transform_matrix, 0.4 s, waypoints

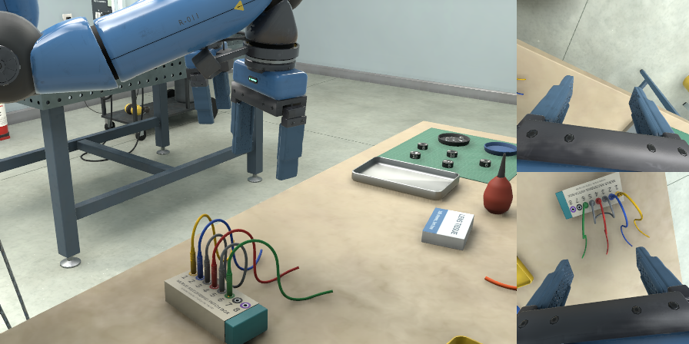R 559 29 217, -6 5 -100, -71 70 8, 87. L 418 377 183, 10 6 -99, 18 98 8, 78. Base. Camera 658 -722 482, -13 93 -36, 99 14 0
right matrix: -0.700 -0.711 -0.064 0.559 -0.714 0.698 0.049 0.029 0.010 0.080 -0.997 0.217; gripper: 0.087
left matrix: -0.977 0.184 0.104 0.418 0.191 0.980 0.057 0.377 -0.091 0.075 -0.993 0.183; gripper: 0.078
base: 0.000 0.000 0.000

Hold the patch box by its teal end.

right matrix: -0.121 -0.983 -0.135 0.568 -0.990 0.110 0.084 -0.017 -0.067 0.144 -0.987 0.193; gripper: 0.081
left matrix: -0.938 0.325 0.122 0.440 0.329 0.944 0.019 0.263 -0.109 0.058 -0.992 0.183; gripper: 0.073
